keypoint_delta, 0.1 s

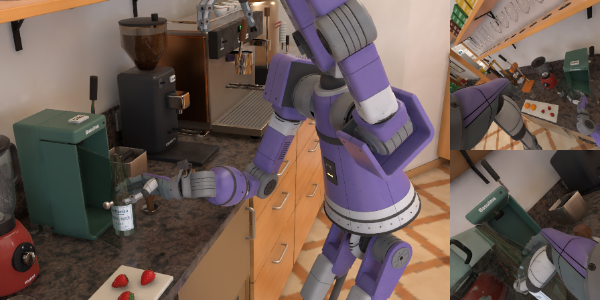R -295 650 1288, -87 21 -45, -46 0 89, 54, tips 14 13 124, 21 81 125, 4 82 125, -13 84 121. L -1 181 1171, 0 100 0, 91 0 40, 96, tips 15 12 123, 21 -106 124, 4 -106 125, -13 -107 122. Camera 793, -1 38 93, 100 3 0

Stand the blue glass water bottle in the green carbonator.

R505497493471500541501500521t504531493i500483497m500490498r500495500 L500500500
